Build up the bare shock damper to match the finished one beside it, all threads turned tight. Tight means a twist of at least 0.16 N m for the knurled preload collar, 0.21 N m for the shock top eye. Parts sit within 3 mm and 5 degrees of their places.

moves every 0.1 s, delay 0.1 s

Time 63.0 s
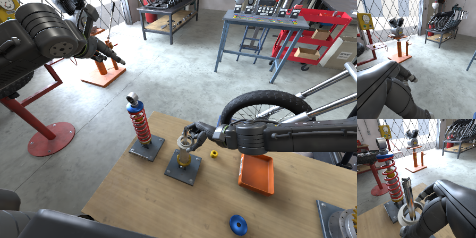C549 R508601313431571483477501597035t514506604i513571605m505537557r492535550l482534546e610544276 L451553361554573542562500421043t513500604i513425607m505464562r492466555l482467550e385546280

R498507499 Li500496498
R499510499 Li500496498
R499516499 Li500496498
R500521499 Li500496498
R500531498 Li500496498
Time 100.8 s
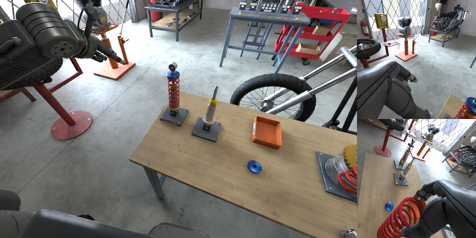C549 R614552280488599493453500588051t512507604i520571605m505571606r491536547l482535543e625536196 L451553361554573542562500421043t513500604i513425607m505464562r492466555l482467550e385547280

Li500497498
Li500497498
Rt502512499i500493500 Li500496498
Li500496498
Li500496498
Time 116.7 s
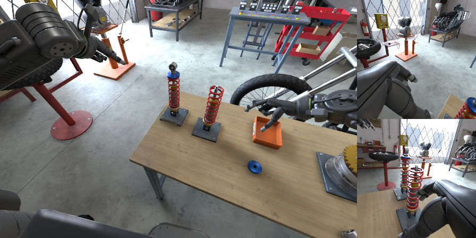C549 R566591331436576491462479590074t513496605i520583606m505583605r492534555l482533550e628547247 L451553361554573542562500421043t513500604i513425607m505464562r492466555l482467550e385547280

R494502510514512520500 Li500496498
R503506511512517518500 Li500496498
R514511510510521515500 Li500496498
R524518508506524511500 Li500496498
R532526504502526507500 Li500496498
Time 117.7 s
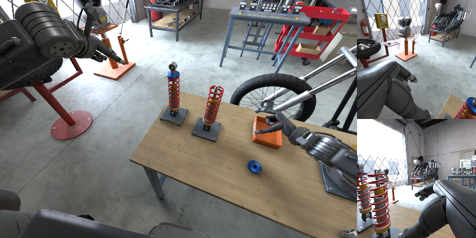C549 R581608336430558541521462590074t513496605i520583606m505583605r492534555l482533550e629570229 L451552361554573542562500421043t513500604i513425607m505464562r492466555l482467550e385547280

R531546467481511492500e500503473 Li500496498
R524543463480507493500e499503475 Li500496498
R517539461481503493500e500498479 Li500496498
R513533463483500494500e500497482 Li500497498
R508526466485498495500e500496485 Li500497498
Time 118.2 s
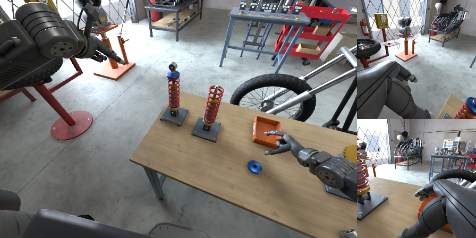C549 R593627323442575532530484594074t513496605i520583606m505583605r492534555l482533550e629570219 L451553361554573542562500421043t513500604i513425607m505464562r492466555l482467550e385547280

R505520470487497497500e500496488 Li500497498
R502515474489497498500e500496491 Li500496498
R501511480492497499500e500498493 Li500496498
R500507486494498499500 Li500496498
Li500496498
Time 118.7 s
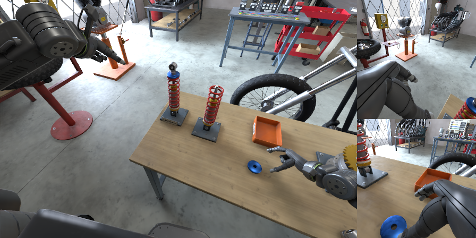C549 R595634312444581518527497596074t513496605i520583606m505583605r492534555l482533550e630569216 L451553361554573542562500421043t513500604i513425607m505464562r492466555l482467550e385547280

Li500496498
Li500497498
Li500497498
Li500497498
Li500496498
Li500496498
Rt500499500i500501500m500498500 Li500496498
Rt500498499i498503499m499482496 Li500496498
Rt500495499i495505499m499465484 Li500496498
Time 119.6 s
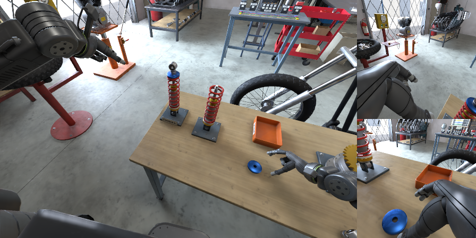C549 R595635310445582515526500597073t513496605i519584606m505578605r492534555l482533550e630568215 L451552361554573542562500421043t513500604i513425607m505464562r492466555l482467550e385547280

Rt500494499i494505499m500459465 Li500496498
Rm501472463 Li500497498
Li500497498
Li500497498
Ri499502499m500500496 Li500496498
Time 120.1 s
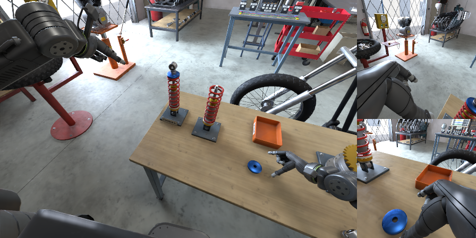C549 R595635310445582515526500597059t513490603i513587605m505536564r492534555l482533550e630568215 L451552361554573542562500421043t513500604i513425607m505464562r492466555l482467550e385547280

Li500496498
Rt500503501i500499500 Li500496498
R495506500500499500500t500509501i500494500 Li500496498
R488515502i500495500 Li500496498
R482524503 Li500497498
R479529504t500501500 Li500497498
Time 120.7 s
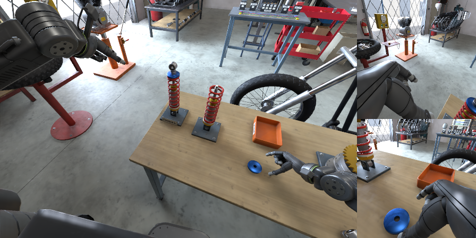C549 R593638311444582514525500597048t513498605i513580605m505537562r492534555l482533550e629571215 L451552361554573542562500421043t513500604i513425607m505464562r492466555l482467550e385547280

R479528504t500506501i500493501m500500499l500500499 Li500497498
R482524504t500501500i500498500m500499500l501500500 Li500496498
R487518503 Li500496498
R491512502m500500501 Li500496498
R495507500 Li500496498
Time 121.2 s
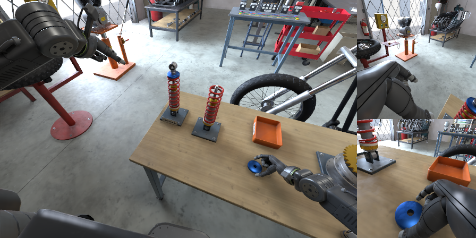C549 R586649312444582514525500597044t513500605i513578605m505536562r492534555l483533550e624586217 L451552361554573542562500421043t513500604i513425607m505464562r492466555l482467550e385547280

Li500496498
R499501499 Li500497498
Li500497498
Li500497498
Li500496498
Li500496498
Li500496498
Rt500504500i500494500 Li500496498
Rt500505500 Li500496498
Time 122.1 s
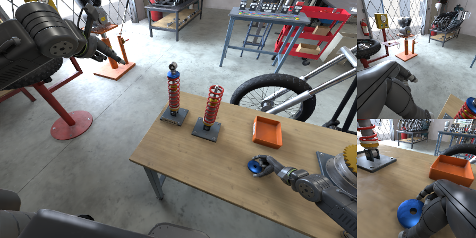C549 R585650313444582514525500597044t513500604i513577605m505537563r492534555l483533550e623587217 L451552361554573542562500421043t513500604i513425607m505464562r492466555l482467550e385547280

Rt500505500i500494500 Li500497498
Rt500504500i500494500 Li500497498
Rt500504500i500494500 Li500497498
Rt499500500i500499500 Li500496498
Rt500505500i500495500m500500498l500500499 Li500496498
Rt500507500i500493500m500500497r500500497l500500498 Li500496498
Rt500508500i500492500 Li500496498
Rm500500497l500500498 Li500496498
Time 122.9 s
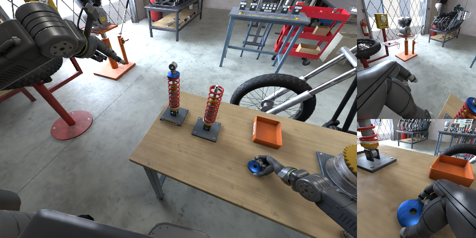C549 R585650313444582514525500597036t513505604i513570605m505537561r492534554l482533549e623587217 L451552361554573542562500421043t513500604i513425607m505464562r492466555l482467550e385547280

Rm500500497r500500498l500500498 Li500496498
Rr500500498 Li500497498
Rm500500497r500500498l500501498 Li500497498
Li500497498
Li500496498
Rm500500499r500501499l500501499 Li500496498
Li500496498
Li500496498
Li500496498
R500492499 Li500497498
R500481499 Li500497498
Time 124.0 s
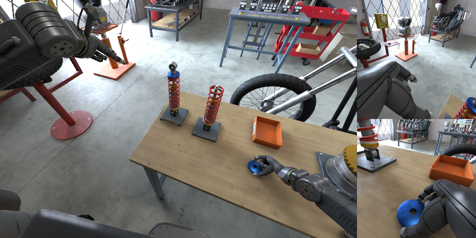C549 R585650313444582514525500597036t513505604i512570605m505537555r492535549l482534545e623587217 L451552361554573542562500421043t513500604i513425607m505464562r492466555l482467550e385547280

R499465500 Li500497498
R497451503 Li500496498
R493442507 Li500496498
R488438513 Li500496498
R483438519500501500500 Li500496498
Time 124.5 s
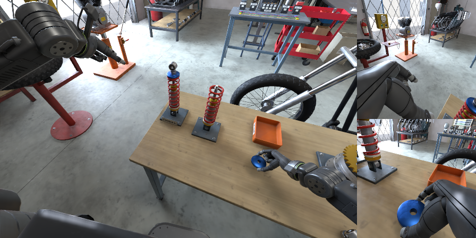C549 R584633314445582514525500597036t513505604i512570605m505537555r492535549l482534545e627578217 L451552361554573543562500421043t513500604i513425607m505464562r492466555l482467550e385547280

R480439525 Li500496498
R476441529 Li500497498
R474444532 Li500497498
R472446534 Li500497498
R471448536501500501500 Li500496498
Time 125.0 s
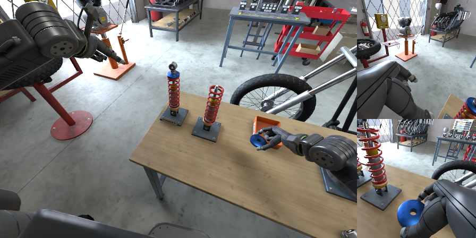C549 R576611324445582515527500596036t513505604i512570605m505537555r492535549l482534545e625582226 L451552361554573543562500422043t513500604i513425607m505464562r492466555l482467550e385547280

R469449536 Li500496498
R469449536501501500500 Li500496498
R469448536e484486562 Li500496498
R469448535e488469559 Li500496498
R469448535e491456555 Li500496498
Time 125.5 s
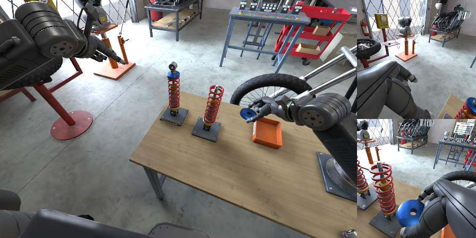C549 R562588341445582515527500596036t513505604i512570605m505537555r492535549l482534545e617583255 L451552361554573543562500422043t513500604i513425607m505464562r492466555l482467550e385547280

R469448534e489451551 Li500497498
R467453536e485449548 Li500497498
R464460538501501500500e479453545 Li500497498
R463477537e473467541 Li500496498
R465495534e471484534 Li500496498
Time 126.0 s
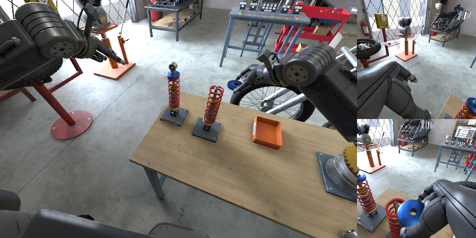C549 R550571354445582515527500596036t513505604i512570605m505537555r492535549l482534545e612567272 L451553361554573543562500422043t513500604i513425607m505464562r492466555l482467550e385547280

R473512525 Li500496498
R484523514 Li500496498
R494522505 Li500497498
R499515500 Li500497498
R501506499 Li500497498
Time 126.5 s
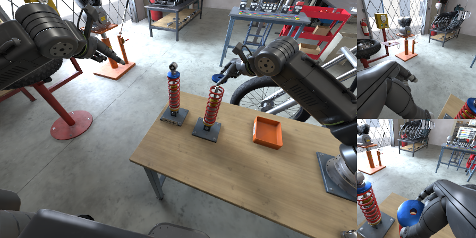C549 R539574364445582516528500596036t513505604i512570605m505537555r492535549l482534545e604565280 L451553361554573542562500422043t513500604i513425607m505464562r492466555l482467550e385547279

Li500496498
Li500496498
Li500496498
Li500496498
Li500496498
R502499498t499508500i501492500r500501499 Li500496498
Li500497498
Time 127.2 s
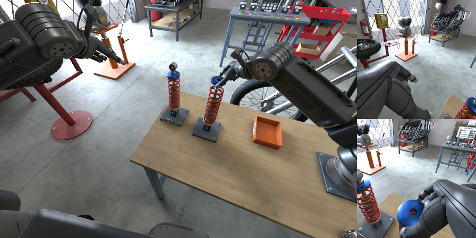C549 R539576364445582516528499596036t513505604i512570605m505537555r492535549l482534545e604566280 L451553361554573542562500421043t513500604i513425607m505464562r492466555l482467550e385547280

Li500497498
Li500497498
Li500496498
Li500496498
Li500496498
Rt502507500 Li500496498
Li500496498
Li500497498
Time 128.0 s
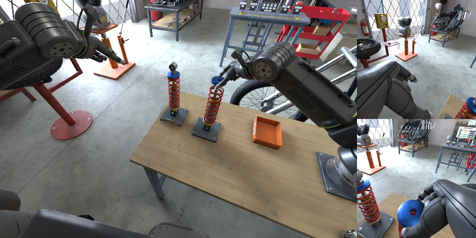C549 R539576364445582516528500596036t512505604i513570606m505537555r492536549l482534545e604566280 L451553361554573542562500421043t513500604i513425607m505464562r492466555l482467550e385547280

R500505499 Li500497498
R500511499 Li500497498
R500517499 Li500496498
R500519499 Li500496498
R500519499 Li500496498
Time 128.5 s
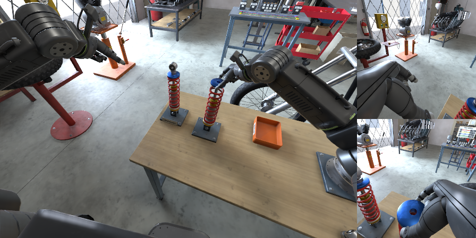C549 R539579364445582516528499596036t513505604i513570606m505537555r492536549l482534545e604568280 L451553361554573542562500421043t513500604i513425607m505464562r492466555l482467550e385547280

R501517499 Li500496498
R501511498 Li500496498
Li500496498
Li500497498
Li500497498
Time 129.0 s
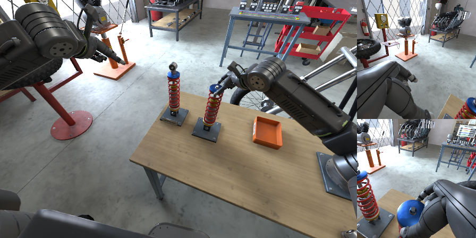C549 R539585364445582516528499596036t513505604i513570606m505537555r492536549l482534545e604571278 L451553361554573542562500421043t513500604i513425607m505464562r492466555l482467550e385547280

Li500497498
Li500496498
Li500496498
Li500496498
Li500496498
Rt499508500 Li500496498
Rt499504500i500496500 Li500497498
Rt500501500i500499500 Li500497498
R501499499t500499500i500501500 Li500497498
Rt500498500i500502500 Li500496498
R504494498t500498500i500502500 Li500496498
R510486496t500497500i500503500 Li500496498
R516476494t500494500i500507500m500500502r500500502l500500501 Li500496498
R522467492t500497500m500500505l500498502 Li500496498
